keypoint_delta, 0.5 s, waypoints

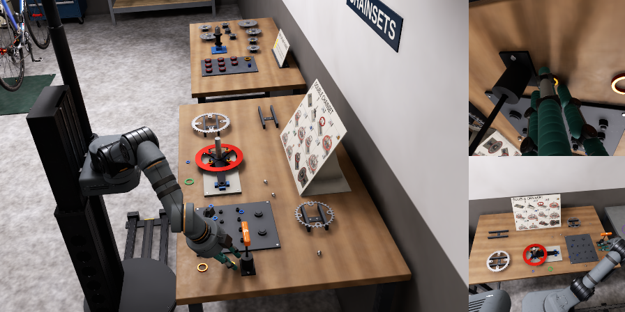R -60 1049 960, 39 88 29, -70 48 -53, 29. Base. Camera 1070, -3 57 82, 100 5 0

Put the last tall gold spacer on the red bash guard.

R501501501491506493508494506 B500501500
